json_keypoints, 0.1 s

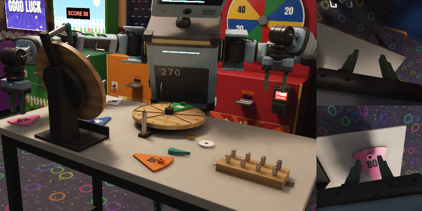R 576 -582 897, 0 -1 -100, -27 -96 1, 40. L 362 399 1005, 0 0 -100, 22 97 0, 52. Base. Camera 1702 178 1304, -94 -17 -29, -19 98 3
{"right": {"points": [576.2, -580.8, 1017.4, 584.5, -552.8, 897.2, 568.3, -610.3, 897.5]}, "left": {"points": [362.1, 398.8, 1125.4, 369.6, 434.2, 1005.4, 353.6, 363.9, 1005.3]}, "base": [0.0, 0.0, 0.000]}

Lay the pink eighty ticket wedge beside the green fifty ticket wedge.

{"right": {"points": [575.0, -581.3, 999.4, 583.2, -553.4, 879.2, 567.0, -610.9, 879.6]}, "left": {"points": [362.1, 398.7, 1125.4, 369.7, 434.1, 1005.4, 353.6, 363.8, 1005.3]}, "base": [-0.1, 0.0, 0.000]}
